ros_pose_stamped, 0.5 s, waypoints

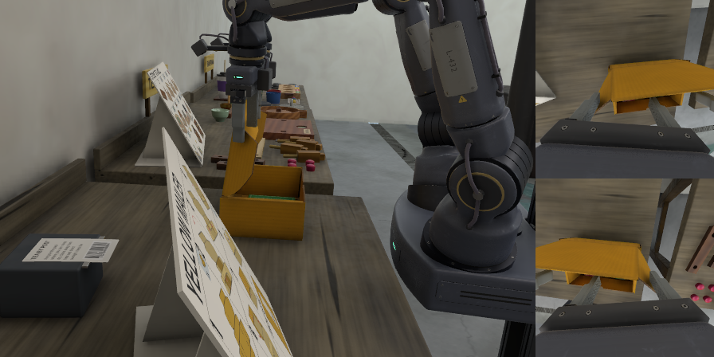R 510 -73 212, -2 11 -99, 30 -95 -11, 89. L 485 117 212, 1 -11 -99, -3 -99 11, 88. Base. Camera 284 1014 394, 16 -94 -29, -98 -18 5
right_pose: {position: {x: 0.5103, y: -0.0732, z: 0.2116}, orientation: {x: -0.987, y: -0.151, z: 0.000, w: 0.055}}
right_gripper: {position: 0.0888}
left_pose: {position: {x: 0.4845, y: 0.1167, z: 0.2122}, orientation: {x: 0.998, y: -0.015, z: 0.006, w: 0.055}}
left_gripper: {position: 0.0885}
base: {forward: 0.0000, left: 0.0000, turn_left: 0.000}

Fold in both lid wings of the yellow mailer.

right_pose: {position: {x: 0.4929, y: -0.0539, z: 0.2144}, orientation: {x: -0.981, y: -0.072, z: 0.012, w: 0.177}}
right_gripper: {position: 0.0877}
left_pose: {position: {x: 0.4731, y: 0.0930, z: 0.2160}, orientation: {x: 0.982, y: 0.068, z: 0.013, w: 0.174}}
left_gripper: {position: 0.0876}
base: {forward: -0.0002, left: 0.0000, turn_left: 0.000}
